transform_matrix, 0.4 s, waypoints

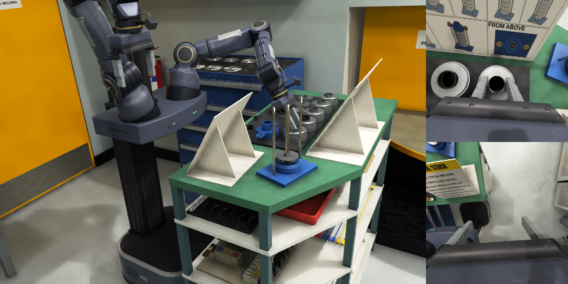R 343 -401 1217, 0 0 -100, 0 -100 0, 110. L 606 127 915, 50 0 -87, 1 -100 0, 40. Base. Camera 1067 -1106 1453, -52 75 -42, 84 54 -7
right matrix: 1.000 -0.001 -0.002 0.343 -0.001 -1.000 0.001 -0.401 -0.002 -0.001 -1.000 1.217; gripper: 0.110
left matrix: 0.867 0.014 0.497 0.606 0.013 -1.000 0.005 0.127 0.497 0.002 -0.867 0.915; gripper: 0.040
base: 0.000 0.000 0.000

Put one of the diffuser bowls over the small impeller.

right matrix: 1.000 -0.001 -0.001 0.343 -0.001 -1.000 0.001 -0.401 -0.001 -0.001 -1.000 1.217
left matrix: 0.867 0.006 0.499 0.611 0.004 -1.000 0.005 0.117 0.499 -0.002 -0.867 0.989; gripper: 0.001
base: 0.000 -0.001 0.000
